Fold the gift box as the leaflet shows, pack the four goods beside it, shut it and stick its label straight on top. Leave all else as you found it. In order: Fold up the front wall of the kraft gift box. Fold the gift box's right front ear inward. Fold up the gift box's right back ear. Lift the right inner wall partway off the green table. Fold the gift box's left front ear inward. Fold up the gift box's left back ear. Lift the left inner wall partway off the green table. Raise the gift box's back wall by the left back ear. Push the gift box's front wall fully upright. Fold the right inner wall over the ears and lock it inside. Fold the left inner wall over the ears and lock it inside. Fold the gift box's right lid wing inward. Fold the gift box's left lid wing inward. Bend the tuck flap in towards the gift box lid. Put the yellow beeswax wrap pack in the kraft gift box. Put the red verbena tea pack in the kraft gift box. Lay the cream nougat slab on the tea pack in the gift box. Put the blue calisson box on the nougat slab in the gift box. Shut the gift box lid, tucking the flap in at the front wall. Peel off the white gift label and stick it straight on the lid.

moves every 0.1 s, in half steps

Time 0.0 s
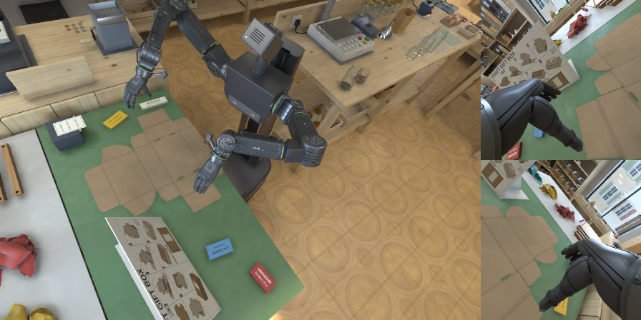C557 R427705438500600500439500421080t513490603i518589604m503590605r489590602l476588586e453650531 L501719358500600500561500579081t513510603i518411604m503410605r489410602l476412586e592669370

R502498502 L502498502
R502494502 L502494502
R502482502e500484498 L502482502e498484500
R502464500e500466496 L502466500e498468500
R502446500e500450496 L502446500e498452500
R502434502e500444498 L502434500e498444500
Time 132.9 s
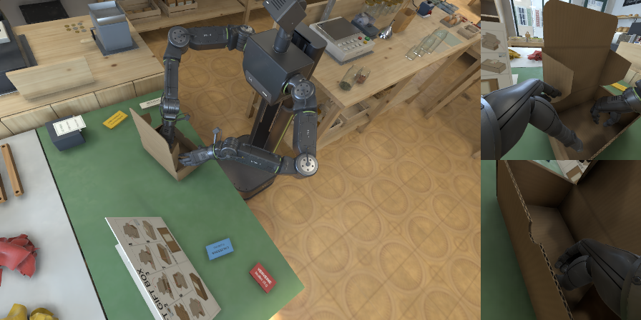C557 R457756422503599512481512403012t513527605i518552605m503553605r490552602l477554592e459673504 L486723392457570556579500561081t513511603i518415606m504408605r489410602l477414587e595698371

Ri501524503 L569464475488512488500m500502500
Rm500508505 L542430485480504480500
L518402498469496475500i500497499
Ri501524502 L504390506465492471500
L492384508463488471500
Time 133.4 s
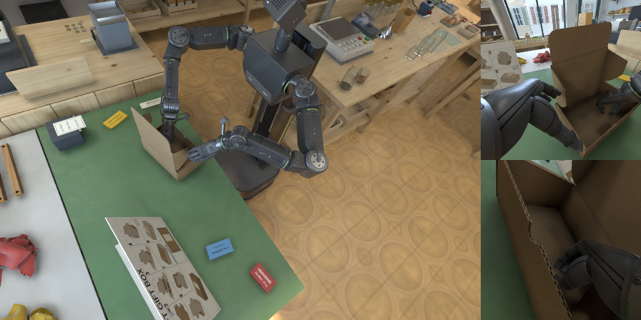C557 R457756422503599512481512403012t513527605i518551606m503553606r490552602l477554592e459673504 L493711390466582547580499560081t513511603i517413605m504410605r489410602l477414587e599688368

L482386508463488471500e412420492
L464390503463488469500e400398496
Rm500507504 L446396499465486469500e390380508
Ri500524501 L424402494465486469500e381358527
L406410488467484469500e377340549
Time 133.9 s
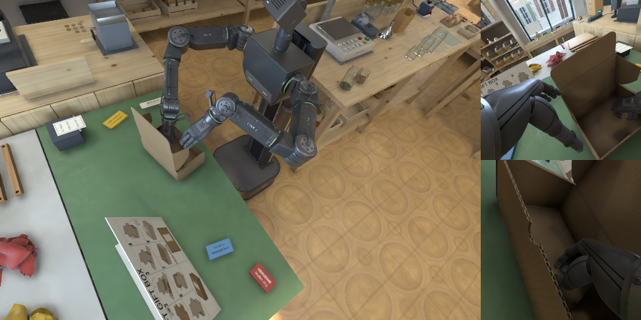C557 R457756422503599512481512403012t513527605i518552605m503552606r490552602l477554592e459673504 L485689389484596521573498568081t513511603i517413605m504410605r489410602l477414587e580669368

L396416482467484469500e377340571
L398424480469484473500e386354586
L412436482474486479500e402384588
Rm500508504 L430450486480488484500e426418578
L456468489
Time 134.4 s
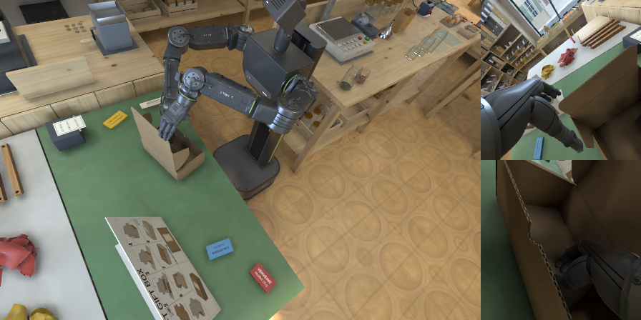C557 R457756422503599512481512403012t513527605i518553605m503552606r490552602l477554592e459673504 L469676386499600503566498575081t513511603i517413605m504410605r489410602l477414587e559643382

Ri501522502 L476486493492496496500
Ri501521502
hold
L496502498
Ri501520503
L490502498t499496501i500504500m500505500r500504500l500504502
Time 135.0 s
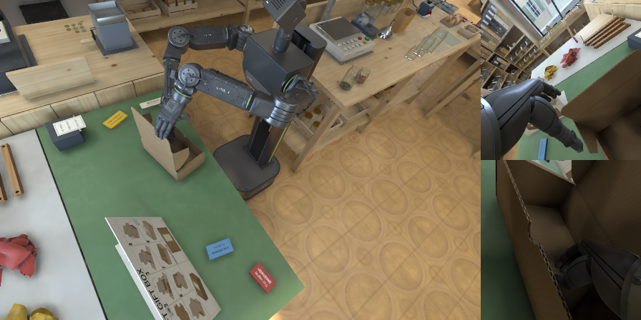C557 R457756422503599512481512403012t513527605i518553605m503552606r490552602l477554592e459673504 L467674385500600501565499576081t513511603i517413605m504410605r489410602l477414587e555640386

Ri501519503 L472508493502502500500t499491501i500509500m500510500r500509500l500508504e480496516
L454514487t500489501i500511500m500513500r500511500l500511505e467496529
Rm500507503 L444526483t500489500m500513500r500511500l500512503e459498535
Ri501519501m499507502 L446538483500502500500t500488500i500508499m499513500r500511500l500512501e461502533
L460550489t500487500i500511500m499512500r500511500l500512500e472502523
